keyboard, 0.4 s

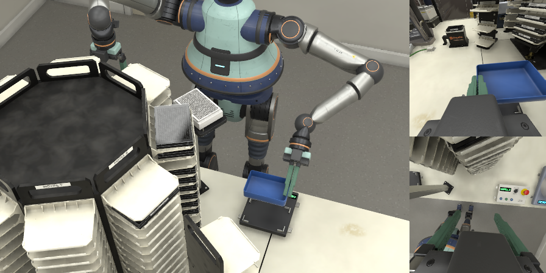R -330 1120 1288, 0 100 0, -94 0 34, 80. L 206 1384 1029, -29 51 -81, -94 0 34, 2. Camera 1555, -3 73 68, 100 4 0

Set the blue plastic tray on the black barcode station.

L> f17 s1 x2
